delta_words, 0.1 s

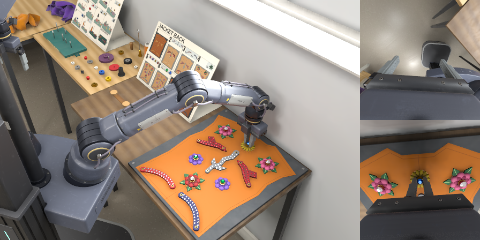R 274 1047 1014, 0 100 1, 63 0 -78, 16. L -667 827 1230, 0 100 0, 96 0 -29, 110. Base. Camera 1086, 0 68 74, 100 0 0

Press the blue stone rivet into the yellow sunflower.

R down 7 tipaway 0 close 16 L right 0 B500500500
